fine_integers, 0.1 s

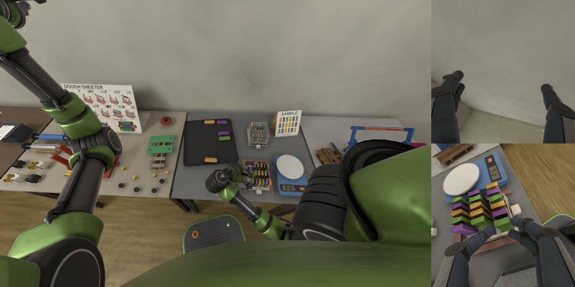R 291 -242 75, -21 -64 -74, -86 47 -17, 23, tips 0 -21 146, 12 21 147, -12 16 146. L 714 346 728, 94 17 28, 26 16 -95, 126, tips 0 75 145, 12 -74 147, -12 -74 147. Base. Head -14 57. Camera 101 -16 781, 53 -13 -84, -24 -97 0
29085,-24161,7542,12162,-22128,6694,2270,0,-2143,14567,1152,2110,14712,-1151,1564,14592,71423,34612,72778,-9925,9346,-10915,12610,0,7518,14543,1151,-7409,14653,-1151,-7409,14653,0,0,0,-2424,9941

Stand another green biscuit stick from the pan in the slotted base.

29086,-24165,7546,12162,-22125,6691,2965,0,-2409,14570,1152,2413,14718,-1151,1966,14592,71412,34612,72785,-9931,9346,-10917,12610,0,7519,14542,1152,-7410,14652,-1151,-7410,14652,-27,-7,0,-2397,9936
